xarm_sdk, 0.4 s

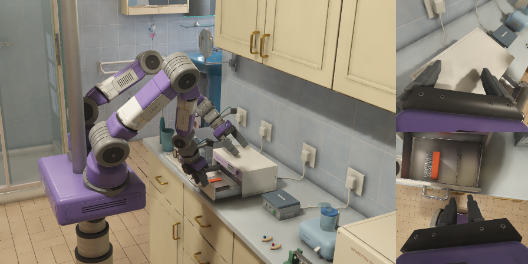R 395 -111 87, 41 12 -91, 29 -96 0, 27. L 631 9 138, 45 -59 -67, -79 -61 0, 94. Camera -369 -1601 905, 42 84 -35, 90 -44 2
right.set_servo_cartesian([395.1, -110.5, 87.3, 179.9, -25.0, 17.0])
right.set_gripper_position(247)
left.set_servo_cartesian([630.8, 9.2, 138.2, 179.8, -48.2, -52.2])
left.set_gripper_position(850)

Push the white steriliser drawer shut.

right.set_servo_cartesian([391.0, -112.7, 64.3, 179.9, -24.1, 17.7])
left.set_servo_cartesian([630.5, 9.1, 128.5, 179.8, -48.0, -52.2])
